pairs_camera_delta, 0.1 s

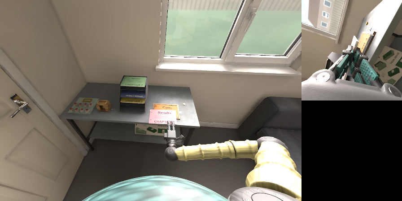R 151 173 879, 10 -65 75, 5 76 65, 6. Base. Head -11 43. Camera 808, 0 -73 -68

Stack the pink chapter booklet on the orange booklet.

position x=+19 y=-33 z=+34 rotation rx=-0.6 ry=+0.5 rz=-0.2 grip=-6 | base forward=+0 left=+0 turn_left=+0.0
